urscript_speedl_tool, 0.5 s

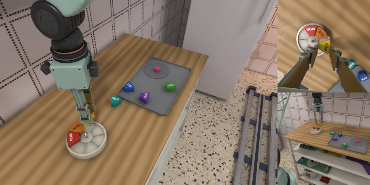R -170 500 421, 1 100 1, -4 -1 100, 40. Camera 611, 1 69 72, 100 -1 0

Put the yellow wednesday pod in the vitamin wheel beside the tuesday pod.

speedl(in_tool([0.002, -0.004, 0.001, 0.00, 0.00, -0.02]), a=5)
rq_move(211)
